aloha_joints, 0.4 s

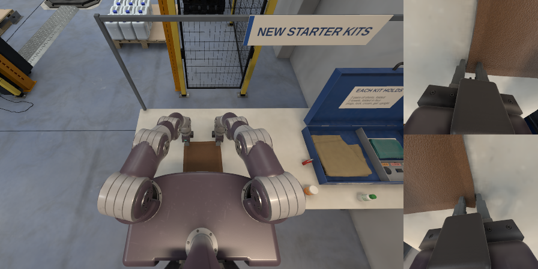R joints -10 101 18 30 2 37 -81, 479 -112 815, -11 0 -99, 99 -1 -11, 27. L joints -12 101 16 32 2 36 -80, 479 98 815, -10 0 -100, -100 1 10, 27. Torso joints 964. Base. Head 0 62. Camera 7 0 1821, 47 0 -88, 0 -100 0
[-0.204, 1.764, 0.286, 0.558, 0.029, 0.627, -1.403, 0.28, -0.172, 1.761, 0.308, 0.530, 0.030, 0.651, -1.415, 0.28, 0.964, 0.000, 0.000, 0.000, -0.001, 1.084]

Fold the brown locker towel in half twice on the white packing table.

[-0.208, 1.717, 0.335, 0.596, 0.026, 0.566, -1.396, 0.24, -0.176, 1.708, 0.364, 0.571, 0.028, 0.586, -1.411, 0.23, 0.964, 0.000, 0.000, 0.000, -0.002, 1.084]
